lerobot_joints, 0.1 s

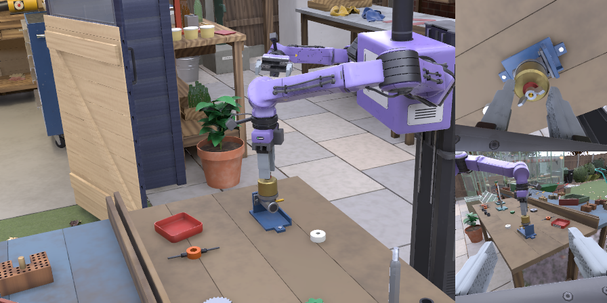R joints 131 116 52 128 -8 -65 117, 397 -253 1060, 33 94 -7, 94 -33 11, 94. L joints 124 47 50 94 85 91 -17, 537 276 927, -1 1 -100, -44 -90 0, 43. Torso joints 689. Camera 822 1690 1543, -12 -93 -36, -99 15 -6
{"right_j1.pos": 131.3, "right_j2.pos": 115.8, "right_j3.pos": 51.7, "right_j4.pos": 128.2, "right_j5.pos": -8.0, "right_j6.pos": -64.6, "right_j7.pos": 116.7, "right_grip.pos": 100, "left_j1.pos": 123.7, "left_j2.pos": 47.5, "left_j3.pos": 50.1, "left_j4.pos": 94.1, "left_j5.pos": 84.6, "left_j6.pos": 90.9, "left_j7.pos": -17.1, "left_grip.pos": 46, "t1.pos": 689.2}

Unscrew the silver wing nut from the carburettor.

{"right_j1.pos": 131.3, "right_j2.pos": 115.8, "right_j3.pos": 51.7, "right_j4.pos": 128.2, "right_j5.pos": -8.0, "right_j6.pos": -64.6, "right_j7.pos": 116.7, "right_grip.pos": 100, "left_j1.pos": 123.8, "left_j2.pos": 47.3, "left_j3.pos": 49.9, "left_j4.pos": 93.7, "left_j5.pos": 85.2, "left_j6.pos": 90.9, "left_j7.pos": -30.6, "left_grip.pos": 46, "t1.pos": 689.2}
